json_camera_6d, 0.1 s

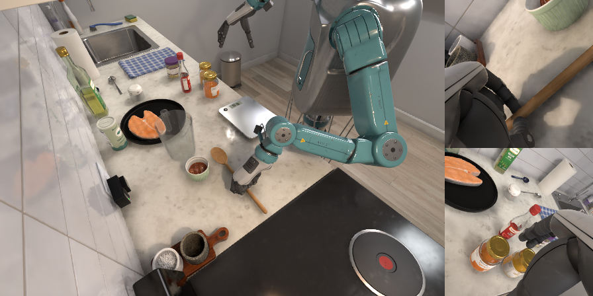R 53 -393 783, 5 65 76, -98 -11 16, 96, tips 15 -12 123, 21 106 124, 4 106 125. L 73 131 647, 9 70 71, 83 -45 34, 0, tips 17 -37 105, 19 -57 107, 6 -44 65. Camera 579, -5 -65 -76
{"right": {"position": [0.053, -0.393, 0.783], "rotation": [-0.190, 0.752, -0.632, -0.981, -0.114, 0.159], "gripper": 0.096, "thumb": [0.015, -0.012, 0.123], "index": [0.021, 0.106, 0.124], "middle": [0.004, 0.106, 0.125]}, "left": {"position": [0.073, 0.131, 0.647], "rotation": [-0.556, -0.554, 0.620, 0.826, -0.452, 0.338], "gripper": 0.000, "thumb": [0.017, -0.037, 0.105], "index": [0.019, -0.057, 0.107], "middle": [0.006, -0.044, 0.065]}}

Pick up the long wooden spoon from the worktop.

{"right": {"position": [0.053, -0.393, 0.783], "rotation": [-0.190, 0.752, -0.632, -0.981, -0.114, 0.159], "gripper": 0.096, "thumb": [0.015, -0.012, 0.123], "index": [0.021, 0.106, 0.124], "middle": [0.004, 0.106, 0.125]}, "left": {"position": [0.070, 0.116, 0.627], "rotation": [-0.559, -0.574, 0.598, 0.826, -0.448, 0.342], "gripper": 0.000, "thumb": [0.020, -0.054, 0.095], "index": [0.022, -0.041, 0.096], "middle": [0.006, -0.044, 0.064]}}
